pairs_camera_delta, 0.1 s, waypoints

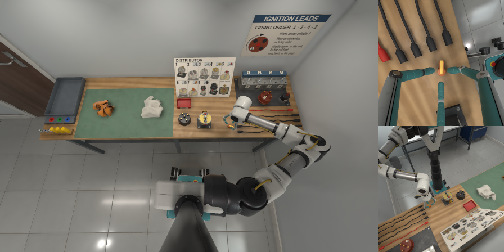R 297 -13 1158, 1 36 93, -77 60 -22, 34, tips 0 -23 199, 20 12 200, -20 12 200. Base. Camera 1922, -1 -36 -93

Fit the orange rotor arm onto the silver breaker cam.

position x=-1 y=+10 z=+22 index index_x=+0 index_y=+0 index_z=+0 middle middle_x=+0 middle_y=+0 middle_z=+0 | base forward=+0 left=+0 turn_left=+0.0
